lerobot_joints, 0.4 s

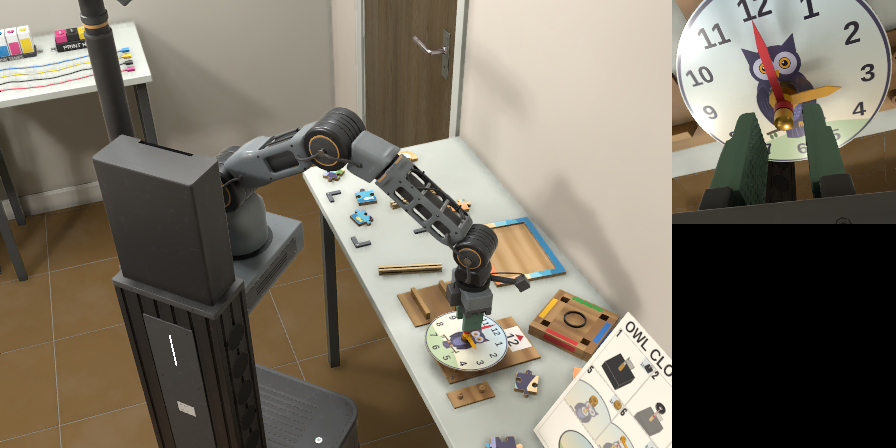R joints 91 51 75 0 54 141, 47 -560 108, 0 0 -100, -79 -61 0, 27. Torso joints 527. Base. Camera -1101 -866 1265, 70 37 -61, 44 -90 -3
{"j1.pos": 91.3, "j2.pos": 50.7, "j3.pos": 74.8, "j4.pos": -0.1, "j5.pos": 54.4, "j6.pos": 141.1, "grip.pos": 29, "t1.pos": 527.3, "forward.pos": 0.0, "left.pos": 0.0, "turn_left.pos": 0.0}

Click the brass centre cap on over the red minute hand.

{"j1.pos": 90.9, "j2.pos": 44.7, "j3.pos": 75.9, "j4.pos": 0.2, "j5.pos": 50.9, "j6.pos": 141.3, "grip.pos": 64, "t1.pos": 527.4, "forward.pos": 0.0, "left.pos": 0.0, "turn_left.pos": 0.0}
